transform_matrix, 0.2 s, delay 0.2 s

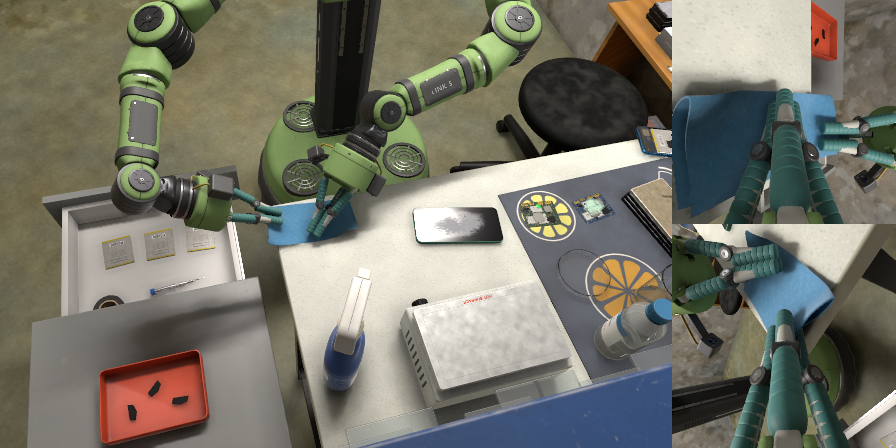R 540 -316 281, 12 87 -47, 82 -35 -44, 7. L 575 -250 277, 56 -62 -56, 37 -41 83, 2. Camera 1010 -369 1051, -48 17 -86, 25 97 5
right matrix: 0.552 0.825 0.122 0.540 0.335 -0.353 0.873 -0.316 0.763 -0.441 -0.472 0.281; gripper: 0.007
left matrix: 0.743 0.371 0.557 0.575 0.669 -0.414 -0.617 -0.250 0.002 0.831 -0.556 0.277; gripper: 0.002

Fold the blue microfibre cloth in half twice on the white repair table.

right matrix: 0.552 0.825 0.122 0.541 0.375 -0.376 0.847 -0.313 0.745 -0.421 -0.517 0.287; gripper: 0.005
left matrix: 0.743 0.372 0.557 0.576 0.670 -0.416 -0.615 -0.250 0.003 0.830 -0.557 0.276; gripper: 0.000
